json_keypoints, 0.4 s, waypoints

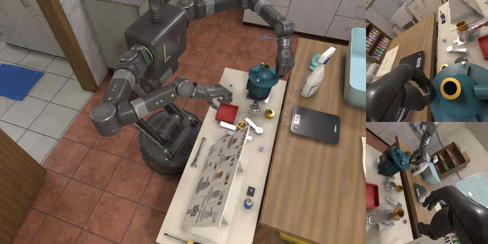R 435 -155 1064, 46 8 -88, 45 84 31, 35, tips 15 22 124, 23 72 126, 6 72 125, -10 40 66, -21 39 59. L 560 230 974, 0 0 -100, -63 78 0, 6, tips 15 -36 125, 24 -57 125, 7 -58 125, -10 -41 62, -21 -40 56. Base. Camera 708 -831 1976, -33 46 -82, 85 53 -4
{"right": {"points": [380.2, -164.1, 1169.9, 423.0, -177.9, 1055.3, 448.0, -131.8, 1072.4], "thumb": [15.1, 21.7, 124.3], "index": [23.5, 72.0, 125.9], "middle": [6.0, 71.9, 125.3], "ring": [-9.8, 39.9, 66.4], "little": [-20.8, 39.0, 59.4]}, "left": {"points": [559.9, 229.0, 1094.3, 551.5, 239.8, 974.3, 568.1, 219.4, 974.2], "thumb": [14.5, -36.2, 124.6], "index": [23.9, -56.9, 125.0], "middle": [6.6, -58.2, 124.5], "ring": [-10.0, -40.7, 62.4], "little": [-21.1, -39.9, 56.3]}, "base": [0.0, 0.0, 0.000]}

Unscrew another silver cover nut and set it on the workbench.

{"right": {"points": [379.9, -164.3, 1170.0, 422.6, -178.2, 1055.3, 447.9, -131.7, 1072.6], "thumb": [15.3, 21.1, 124.5], "middle": [6.0, 72.0, 125.3], "ring": [-10.7, 40.0, 66.0], "little": [-21.1, 38.3, 59.5]}, "left": {"points": [560.2, 229.2, 1093.7, 550.5, 230.9, 973.7, 570.1, 227.0, 973.7], "thumb": [15.4, -42.9, 122.7], "index": [22.9, -53.0, 124.1], "middle": [6.1, -55.7, 124.1], "ring": [-10.0, -41.4, 59.6], "little": [-21.1, -40.1, 54.0]}}
